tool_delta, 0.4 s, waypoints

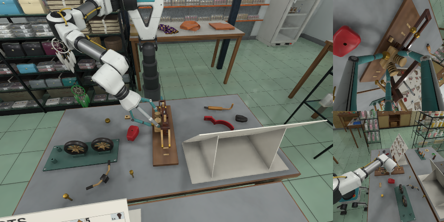R -58 531 474, 53 84 5, 84 -54 10, 57, tips 0 -27 200, 35 19 200, -33 19 200. Base. Camera 1411, 0 69 72, 100 0 0

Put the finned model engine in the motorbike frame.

R500509508498500501485t500500500i475497495m525498495 B499499500
